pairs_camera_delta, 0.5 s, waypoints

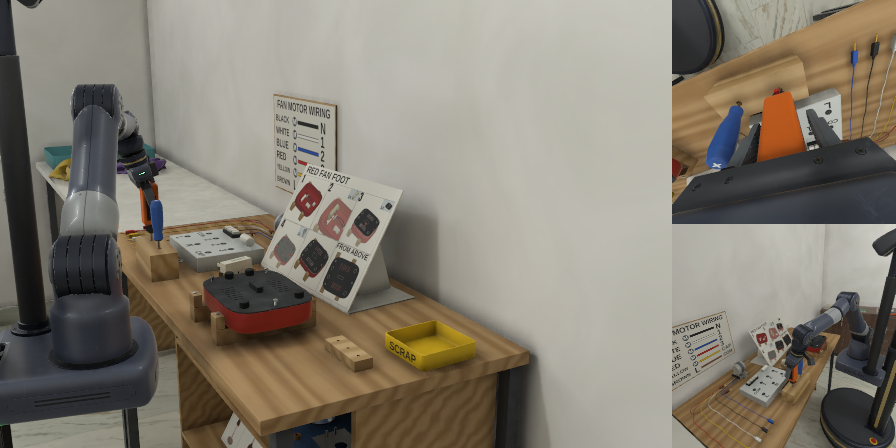R -485 -46 1970, 24 90 37, -42 -25 87, 64. Base. Camera 617, 0 -97 -25

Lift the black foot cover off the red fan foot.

position x=+1 y=-59 z=-18 | base forward=+0 left=+0 turn_left=+0.0
